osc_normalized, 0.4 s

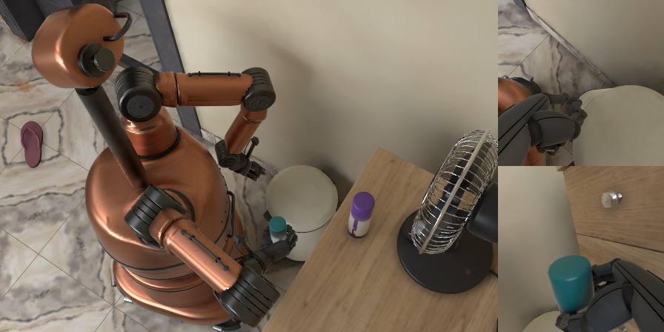R 314 -170 729, 19 84 -50, 98 -22 0, 41, tips 12 13 105, 18 65 105, 4 67 105, -10 66 102. L 333 134 440, 71 -46 -53, 27 -53 81, 0, tips 27 -66 79, 24 -92 102, 4 -33 54, -8 -32 49. Camera 232 -766 2291, 2 46 -89, 98 -20 -8

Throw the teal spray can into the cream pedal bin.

[0.000, 0.000, 0.000, 0.000, 0.000, 0.000, 0.36, 0.000, 0.000, 0.000, 0.000, 0.000, 0.000, 0.000, 0.000, 0.000, 0.000, 0.000, 0.000, -0.007, 0.001, -0.203, -0.041, -0.056, -0.072, 1.00, 0.000, 0.000, 0.000, 0.000, 0.000, 0.000, 0.000, 0.000, 0.000, 0.000, 0.000, 0.000]
